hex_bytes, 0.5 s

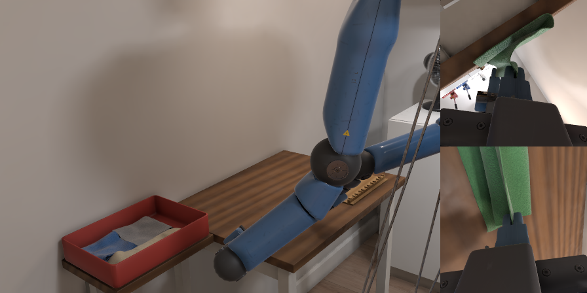R 209 657 1322, -57 72 40, -52 -69 51, 2. L 54 661 1170, 28 25 93, -62 -69 38, 2. Base. Camera 702, -2 33 94, 100 5 0

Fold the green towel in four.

7F69F57CE9597F182DFFF7AC9E28368877CB6E3FFF800800800
